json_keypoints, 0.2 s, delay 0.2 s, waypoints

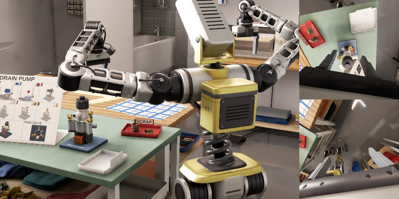R 370 -350 359, 0 0 -100, 0 -100 0, 110. L 328 364 292, -1 0 -100, -32 95 0, 69. Base. Camera -1326 813 704, 89 -37 -27, -38 -93 0
{"right": {"points": [369.6, -349.8, 479.3, 369.7, -284.7, 359.3, 369.5, -414.7, 359.3]}, "left": {"points": [328.8, 364.3, 411.8, 313.7, 406.8, 292.0, 342.1, 322.0, 291.6]}, "base": [0.0, 0.0, 0.000]}

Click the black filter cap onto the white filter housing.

{"done": true}
